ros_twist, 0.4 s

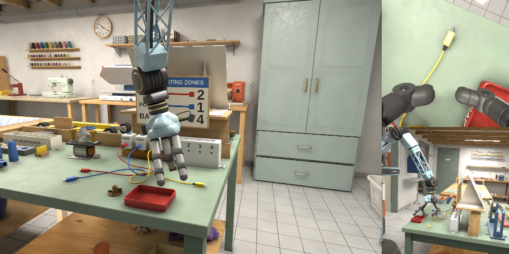R 746 -2 68, 14 -21 -97, -81 -59 1, 25, tips 0 -26 158, 30 124 157, 0 23 160, -30 125 156. Camera 189 -426 334, 82 54 -20, 55 -84 1

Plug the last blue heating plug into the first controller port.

twist: {linear: {x: -0.133, y: 0.236, z: 0.024}, angular: {x: 0.29, y: 0.20, z: 0.22}}
gripper: {position: 0.025}
thumb: {thumb_x: 0.000, thumb_y: 0.000, thumb_z: 0.000}
index: {index_x: 0.000, index_y: 0.000, index_z: 0.000}
middle: {middle_x: 0.000, middle_y: 0.000, middle_z: 0.000}
ring: {ring_x: 0.000, ring_y: 0.000, ring_z: 0.000}
